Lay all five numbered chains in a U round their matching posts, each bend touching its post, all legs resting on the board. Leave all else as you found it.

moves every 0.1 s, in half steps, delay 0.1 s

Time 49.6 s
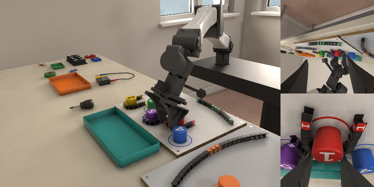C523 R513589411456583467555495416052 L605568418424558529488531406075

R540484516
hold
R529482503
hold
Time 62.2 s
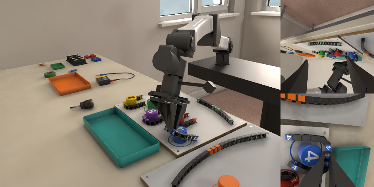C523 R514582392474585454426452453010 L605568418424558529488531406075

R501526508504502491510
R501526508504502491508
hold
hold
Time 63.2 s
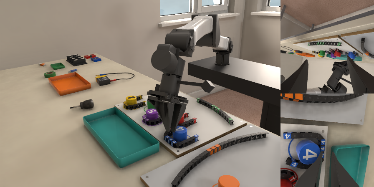C523 R513582392474585455426452453018 L605568418424558529488531406075

R491400472486488559500
R482418477498476579500
R474448477514452595500
R464492485535434607500
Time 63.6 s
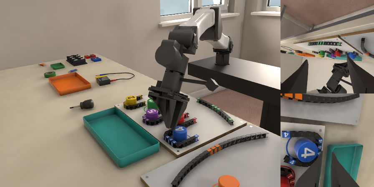C523 R515581393466583455433446449018 L605568418424558529488531406075

R460514494556422612500
R459520503571416615500
R459514506583414612500
R464524509592414603500
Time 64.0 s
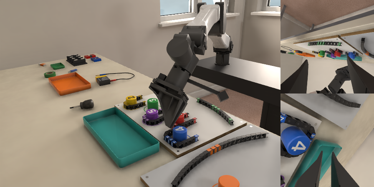C523 R511578390444568453488437423018 L605568418424558529488531406075

R466542513600418594500
R468546512597426585500
R477534506583438570500
R491528503567450554500
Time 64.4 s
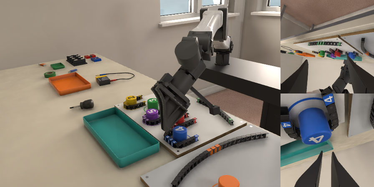C523 R507579389433558453539474412018 L605568418424558529488531406075

R499526504
hold
R502524511524490512500
hold
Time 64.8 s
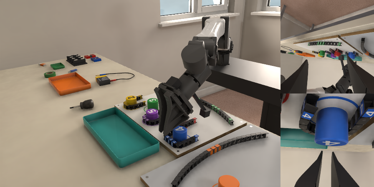C523 R507579388431555453556499417018 L605568418424558529488531406075

R499524512
hold
hold
R499538504505502496534
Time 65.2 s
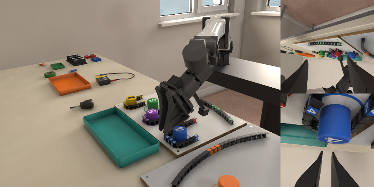C523 R507579389431555453557501418018 L605568418424558529488531406075

R499550502499502492500
R498570503496504488500
R498584506498504486500
R508586503499502484500
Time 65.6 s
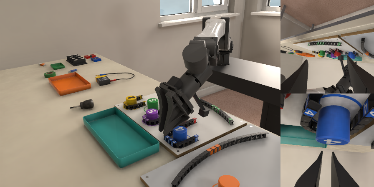C523 R506582389431555453556500417020 L605568418424558529488531406075

R516570499498500486500
R525520486494496488500
R535480481491494491500
R541480494498496489500
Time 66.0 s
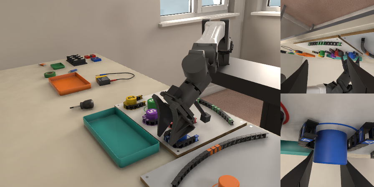C523 R508587389433558453556498417052 L605568418424558529488531406075

R540492513505498486500
R550500520509498484500
R556496522510496482500
R553496518510496482500
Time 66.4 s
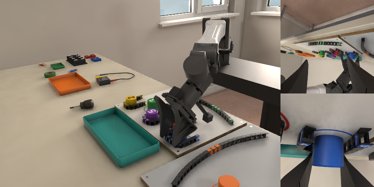C523 R511587390435561454556497417052 L605568418424558529488531406075

R545492512506496485500
hold
hold
hold
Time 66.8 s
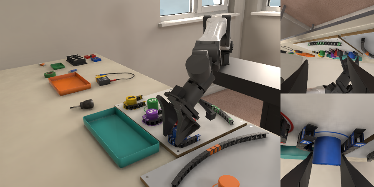C523 R513587391437563455555496417052 L605568418424558529488531406075

R531492507
hold
hold
hold
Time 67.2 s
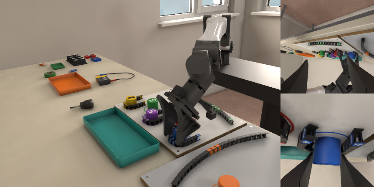C523 R513587391437563455555496417052 L605568418424558529488531406075

hold
R503524524513496492500
R480552535520498492500
R482552526519496494500
R494542508515494496500
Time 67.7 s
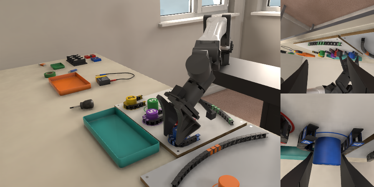C523 R512586391437563456555497417052 L605568418424558529488531406075

R507510490504496501500
R518472481495498504500
R518468485491502506500
R511464491488506506500
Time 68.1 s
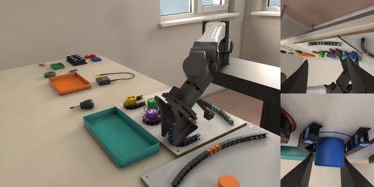C523 R511588391437564456555498417052 L605568418424558529488531406075

R513460495488506506500
R513450492487504505500
R509448487
R508452486
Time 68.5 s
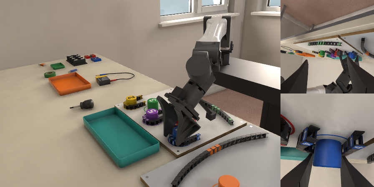C523 R513590392436564457555499416052 L605568418424558529488531406075

hold
hold
R515468493494498498520
R522468493496496495500
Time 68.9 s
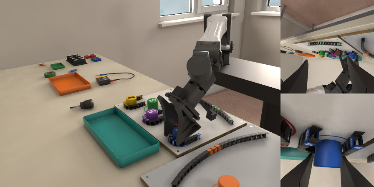C523 R513588392436563456555497416052 L605568418424558529488531406075

R529474496497494493500
R534478500500494490500
R546478508502494487500
R553476515503494485500
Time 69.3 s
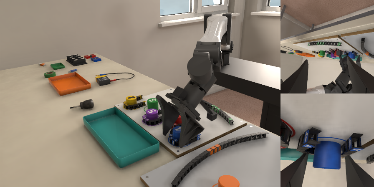C523 R514589392437564456555497417072 L605568418424558529488531406075

R564478527505496482500
R569482534509496480500
R561478528
R548474519503498485500
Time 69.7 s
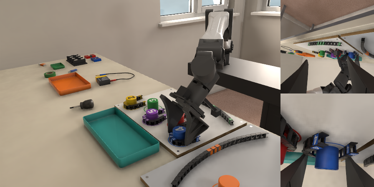C523 R520589395441569458556497417072 L605568418424558529488531406075

R535474512
hold
hold
hold
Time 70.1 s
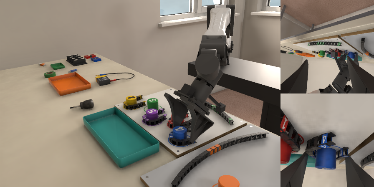C523 R523589396443571459556497417072 L605568418424558529488531406075

hold
R521478505501496496491
hold
R523470506501494496500
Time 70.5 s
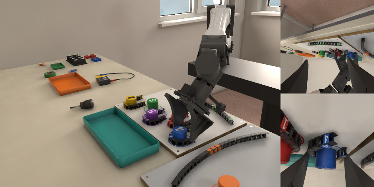C523 R523589396443571459556497417063 L605568418424558529488531406075

R524458504
R528434505497494493500
R535408505496496492500
R552392517499496487500
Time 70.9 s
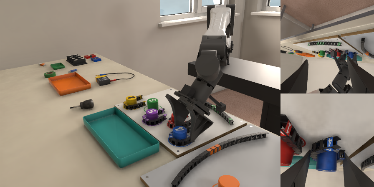C523 R524589398444572460556497417063 L605568418424558529488531406075

R567386527503498482500
R570392529504498481500
R562404526504498481500
R546424518
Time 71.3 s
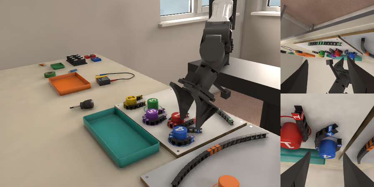C523 R530579401448576462556497417063 L605568418424558529488531406075

R532442513
hold
hold
R511504491497502500460
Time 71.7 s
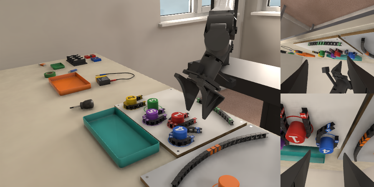C523 R533576403451580464556497417063 L605568418424558529488531406075

R503542478497504508460
R502556462492504514468
R499564448487504518500
R496574451489502519500
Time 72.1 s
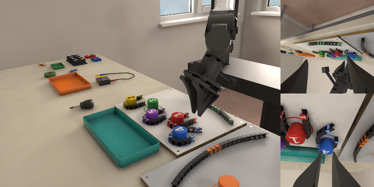C523 R533577401449578463556497417020 L605568418424558529488531406075

R489578460493502517500
R478574482500504514500
R471568499506506512500
R473556508
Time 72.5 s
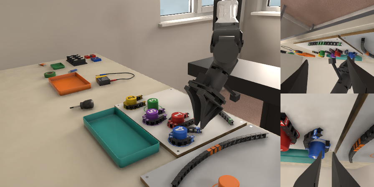C523 R533583396446574460556496417020 L605568418424558529488531406075

R479548510
hold
hold
R487522494499500502500
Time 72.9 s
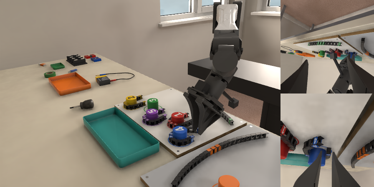C523 R531587397444573462555499416020 L605568418424558529488531406075

R490520486496496499500
R490526483497494498500
R488534482498494496500
R486542485501494496500
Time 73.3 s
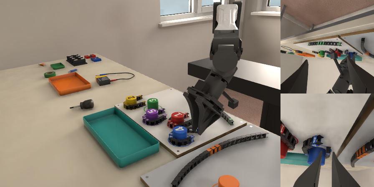C523 R531588396444573461556498417020 L605568418424558529488531406075

R484544491503494495500
R484542499506496495500
R487536501508496496500
hold
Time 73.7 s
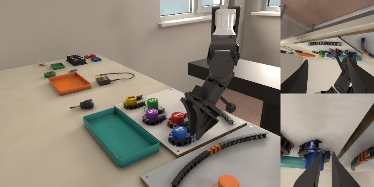C523 R529590394444573460556498417020 L605568418424558529488531406075

hold
hold
hold
R502530511509496494488
R501530508
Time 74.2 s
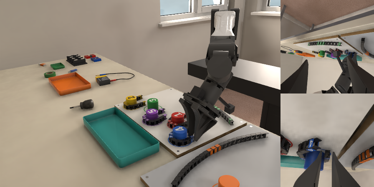C523 R528590394444573460556498417020 L605568418424558529488531406075

hold
hold
hold
hold
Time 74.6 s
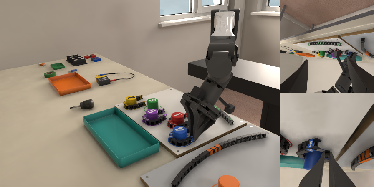C523 R528590394444573460556498417010 L605568418424558529488531406075

R509480487493498500500
R516440470479500505500
R518448478481504506500
R512464496487508505500
R517464500
